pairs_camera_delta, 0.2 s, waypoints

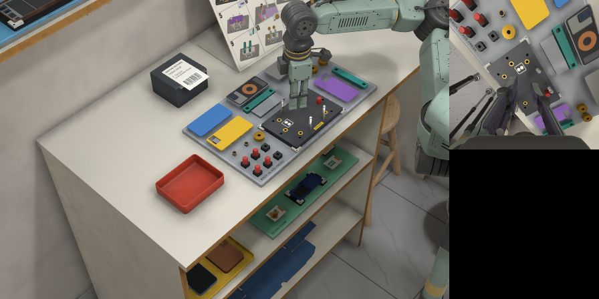R 183 -133 1653, 5 67 74, -21 -71 67, 25. Base. Camera 2080, -5 -68 -73

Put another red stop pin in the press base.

position x=-24 y=+34 z=-30 rotation rx=-0.5 ry=-7.1 rz=-7.7 | base forward=+0 left=+0 turn_left=+0.0
